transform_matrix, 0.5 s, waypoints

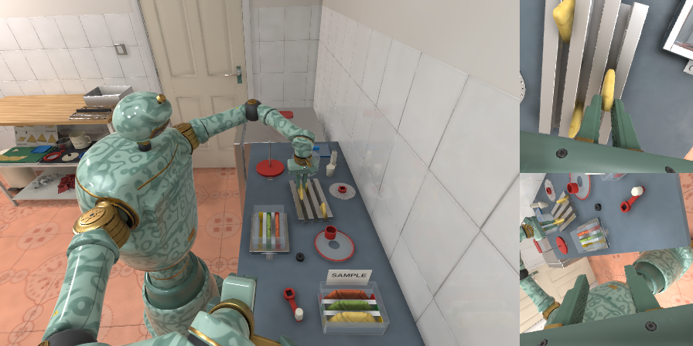R 483 -348 307, -3 71 -71, 0 -71 -71, 46. L 549 262 95, 1 -1 -100, -96 -27 0, 14. Base. Camera 574 -596 790, -18 78 -59, 98 20 -4
right matrix: 1.000 0.001 -0.025 0.483 0.019 -0.705 0.708 -0.348 -0.017 -0.709 -0.705 0.307; gripper: 0.046
left matrix: 0.272 -0.962 0.006 0.549 -0.962 -0.272 -0.006 0.262 0.007 -0.004 -1.000 0.095; gripper: 0.014
base: 0.000 0.000 0.000

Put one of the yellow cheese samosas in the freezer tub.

right matrix: 1.000 0.001 -0.025 0.483 0.019 -0.705 0.709 -0.349 -0.017 -0.709 -0.705 0.307
left matrix: 0.225 -0.974 0.002 0.485 -0.974 -0.225 -0.004 0.188 0.004 -0.001 -1.000 0.151; gripper: 0.011
